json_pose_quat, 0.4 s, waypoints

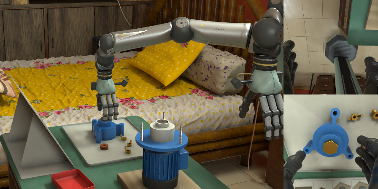R 624 -572 112, -1 -1 -100, -7 100 -1, 97, tips 0 -58 145, 23 56 147, 0 57 147, -23 56 147. L 448 212 339, 0 0 -100, 0 -100 0, 126, tips 0 76 145, 23 -74 147, 0 -74 147, -23 -74 147. Base. Camera 1162 1165 781, -36 -88 -31, -93 37 2
{"right": {"position": [0.624, -0.572, 0.112], "rotation": [0.004, 0.035, -0.999, 0.007], "gripper": 0.097, "thumb": [0.000, -0.058, 0.145], "index": [0.023, 0.056, 0.147], "middle": [0.000, 0.057, 0.147], "ring": [-0.023, 0.056, 0.147]}, "left": {"position": [0.448, 0.212, 0.339], "rotation": [0.000, -1.000, 0.000, 0.001], "gripper": 0.126, "thumb": [0.000, 0.076, 0.145], "index": [0.023, -0.074, 0.147], "middle": [0.000, -0.074, 0.147], "ring": [-0.023, -0.074, 0.147]}, "base": [0.000, 0.000, 0.000]}

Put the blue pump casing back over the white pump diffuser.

{"right": {"position": [0.623, -0.572, 0.094], "rotation": [0.005, 0.018, -1.000, 0.006], "gripper": 0.077, "thumb": [0.000, -0.046, 0.145], "index": [0.023, 0.045, 0.147], "middle": [0.000, 0.046, 0.147], "ring": [-0.023, 0.046, 0.147]}}
